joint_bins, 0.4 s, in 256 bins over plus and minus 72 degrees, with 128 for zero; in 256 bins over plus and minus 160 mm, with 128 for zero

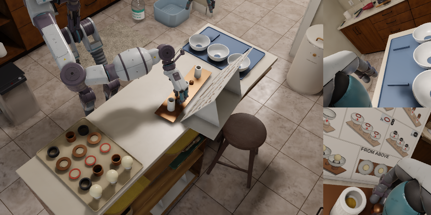R joints 87 10 -77 89 29 -92 81, 759 160 43, -1 0 -100, 99 -16 -1, 19, tips 22 38 153, 34 76 154, 9 79 154. L joints 116 119 -93 137 56 -76 67, 382 615 192, 0 -1 -100, -70 -71 0, 119, tips 22 14 152, 34 -130 153, 9 -130 155. Torso joints 489. Camera 1558 -551 1267, -50 38 -78, 60 80 0

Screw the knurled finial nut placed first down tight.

134 140 123 128 162 175 57 51 127 125 128 128 129 127 128 131 128 128 128 127 127 128 129 127 255 128 128 128 128 128 128 128 128 128 129
